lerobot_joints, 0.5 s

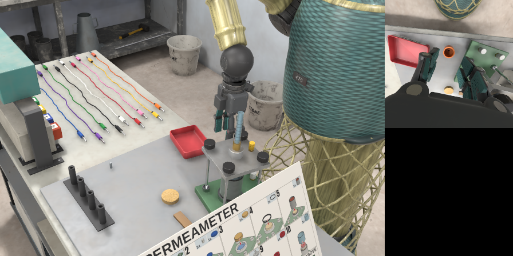R joints 140 10 44 132 -62 -39 91, 476 22 150, 1 0 -100, 6 100 0, 52. Torso joints 619. Base. Camera 1047 772 840, -41 -69 -59, -87 49 4
{"j1.pos": 139.7, "j2.pos": 10.3, "j3.pos": 44.2, "j4.pos": 132.4, "j5.pos": -62.1, "j6.pos": -39.1, "j7.pos": 91.2, "grip.pos": 47, "t1.pos": 618.8, "forward.pos": 0.0, "left.pos": 0.0, "turn_left.pos": 0.0}

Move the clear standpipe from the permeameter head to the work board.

{"j1.pos": 145.5, "j2.pos": 17.7, "j3.pos": 53.1, "j4.pos": 128.4, "j5.pos": -49.2, "j6.pos": -53.3, "j7.pos": 82.1, "grip.pos": 44, "t1.pos": 619.2, "forward.pos": 0.1, "left.pos": 0.0, "turn_left.pos": 0.0}
